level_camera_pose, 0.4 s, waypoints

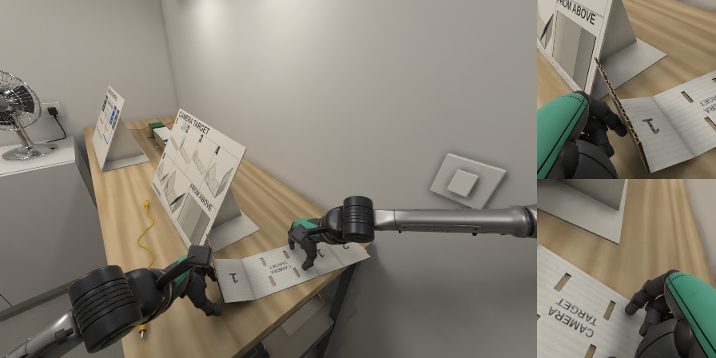R 90 439 373, -9 100 -4, -38 0 92, 30, tips 15 18 123, 15 83 125, 6 44 73, -10 41 65, -21 39 59. L -91 411 258, 47 88 10, 28 -4 -96, 38, tips 15 -11 125, 14 -83 125, 6 -44 75, -10 -40 66, -22 -39 59. Base. Camera 456, 2 51 86, 100 -3 0
R523610343491600496462500592030t500500500i500500500m500500500r500500500l500500500 L477603314547588510528496404038t500500500i500500500m500500500r500500500l500500500 B500500500

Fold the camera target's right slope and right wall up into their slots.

R523613342492599494462502592036t501494500i500499500 L482597317534594504505502400037i503501500r500499500
